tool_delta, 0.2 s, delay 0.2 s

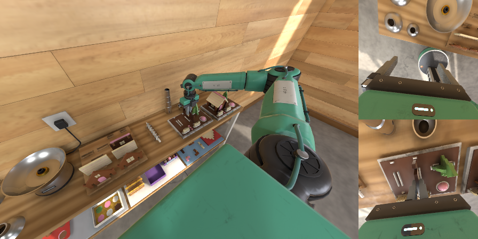R 60 519 573, 0 100 0, 82 0 58, 7. L -539 285 -10, 0 100 0, 78 0 63, 110. Base. Camera 600, 0 71 70, 100 0 0

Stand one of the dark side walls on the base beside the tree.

R500501514500502500497 L500500500500500500500 B500500500
